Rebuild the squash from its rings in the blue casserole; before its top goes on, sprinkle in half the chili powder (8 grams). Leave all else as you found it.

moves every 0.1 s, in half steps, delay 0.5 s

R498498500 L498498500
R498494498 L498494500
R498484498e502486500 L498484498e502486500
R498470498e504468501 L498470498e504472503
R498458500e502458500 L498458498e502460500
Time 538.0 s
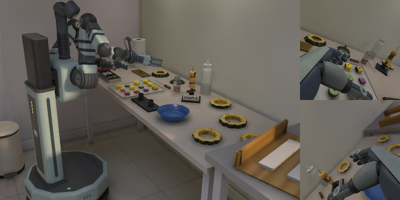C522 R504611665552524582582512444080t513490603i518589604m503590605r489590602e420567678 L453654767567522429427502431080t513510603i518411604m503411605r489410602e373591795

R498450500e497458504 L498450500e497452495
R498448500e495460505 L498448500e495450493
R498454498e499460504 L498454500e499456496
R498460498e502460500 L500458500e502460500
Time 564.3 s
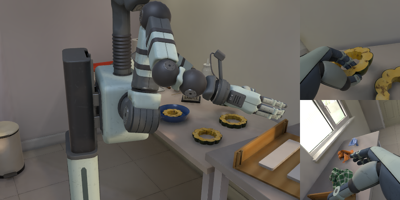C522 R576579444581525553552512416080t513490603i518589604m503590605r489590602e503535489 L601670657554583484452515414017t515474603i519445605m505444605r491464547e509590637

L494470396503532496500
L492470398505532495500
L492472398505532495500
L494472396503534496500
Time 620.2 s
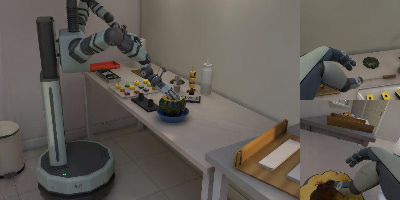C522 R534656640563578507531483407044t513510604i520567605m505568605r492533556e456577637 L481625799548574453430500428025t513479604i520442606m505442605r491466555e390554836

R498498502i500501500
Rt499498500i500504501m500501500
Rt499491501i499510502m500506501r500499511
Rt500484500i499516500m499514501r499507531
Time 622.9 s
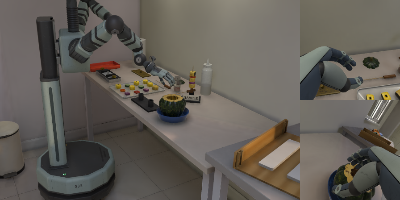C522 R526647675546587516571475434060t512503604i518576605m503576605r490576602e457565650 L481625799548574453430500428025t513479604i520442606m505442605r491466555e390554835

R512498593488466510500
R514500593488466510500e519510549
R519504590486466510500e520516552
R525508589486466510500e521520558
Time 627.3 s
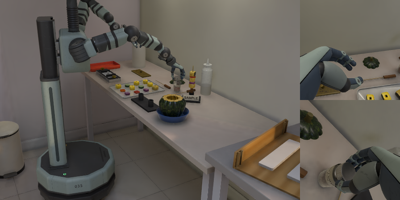C522 R546666755500600500593500535039t513514604i518565605m504566605r490565602e473586705 L481625799548574453430500428025t513479604i520442606m505442605r491466555e389554836

Rt501514497i499492499
Rt501514497i499490498m500494499r500498500
hold
Rt501514497i500489498
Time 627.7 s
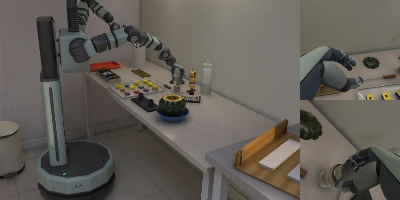C522 R546666755500600500593500535036t513515605i518564605m503564605r490560602e473586705 L481625799548574453430500428025t513479604i520442606m505442605r491466555e389554836

Rt501515497
Rm501494499
Rt501516496i499489498
Lt499504501i500495501m500498500r500501501
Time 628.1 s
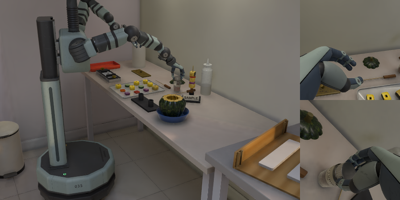C522 R546666755500600500593500535034t513517604i518563605m503564605r490558602e473586705 L481625799548574453430500428025t513479604i520442606m505442605r491466555e389554836

Lt499513502i500485502m500490502r500502512
Lt500523501i499476500m499479501r499493532
Lt500526498i498476498m498474500r498462545
Lt500520497i498483497m498478498r498448535
Lr499455515
Lr500476501
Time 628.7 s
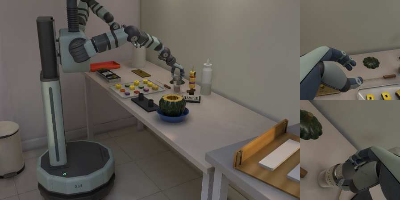C522 R546666755500600500594500535034t513517604i518563605m504564605r490558602e473586705 L481625799548574453430500428029t513481605i520439606m505440605r491467556e389554836

Lr500488498
Lr500493499
R498496498 Lt500494501i500502500m500502500r500500499
R498486498t500517496m500493498 L501500492501504496500t500491501i500505500m500506500r500504500
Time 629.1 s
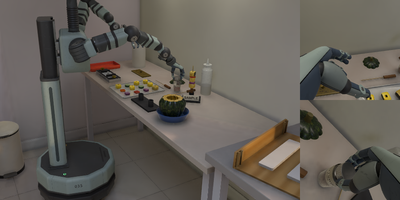C522 R546666755500600500593500535034t513517604i518563605m504564605r490558602e473586705 L481625799548574453430500428079t512506604i518413605m504416606r490438602e389554836

R498472498i499488498 L506502485500508490500i500505500r500505500
R492456499502504500500t501518496 L512504477498516484500m500506500r500505500
R482444499506508501500 L517506470497522477500i500499499m500504500r500504500
R470448497514516502500t502520495i499487497m501492498 L519508467498522475500i500497498
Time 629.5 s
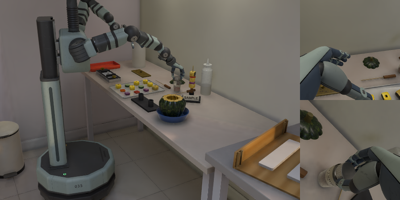C522 R546666755500600500593500535034t513517604i518563605m504564605r490558602e473586705 L481625799548574453430500428080t512511603i518412605m503410605r489411602e389554836

R462458496519522505500 L522506465498522473500i500497498
R456462497521524507500 L524506463498524473500i500496498
R454462497521526507500 L522508465498524473500i500498498
R452462497523526508500 L521508467498524473500
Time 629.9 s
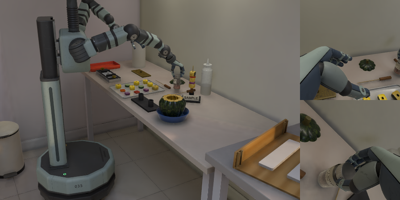C522 R545660755500600501594500534034t512517604i518563605m503564605r490558602e472583704 L483625796550570449425505434071t512502604i517420607m503416605r489416602e391558839

R450464496523526506500e494480459 L522506465498524473500
R452464497523526506500e494482463 L524504463498524471500
R452464495523526508500 L524506463498524471500
R452464497523526508500 L522506465498524473500
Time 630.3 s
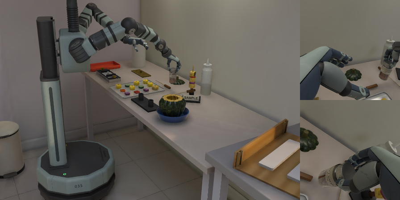C522 R538651755498599514598499520034t513517604i518563605m504564605r490558602e470573697 L488627789552559438417519447069t512502604i517421607m503419605r489419602e395572848

R452464497523526508500 L519506467498524475500
R452462497523526508500 L516502474499518480500
R450464496523526506500 L509502483498510486500
R450464498523526506500
